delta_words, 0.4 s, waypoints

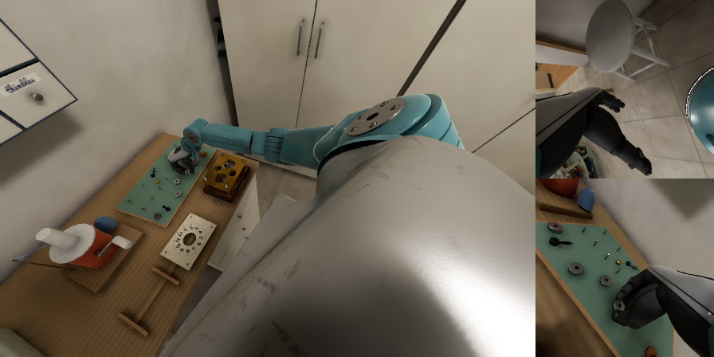R -324 578 426, -1 100 0, -100 -1 9, 18, tips 15 29 124, 24 62 126, 6 62 125. L -203 752 -303, 58 77 -27, 81 -51 28, 96, tips 15 12 123, 21 -106 124, 4 -106 125. Base. Camera 1363, 0 83 56, 100 0 0

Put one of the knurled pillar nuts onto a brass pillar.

R close 16t500506499i500495499m500497500 B500500500
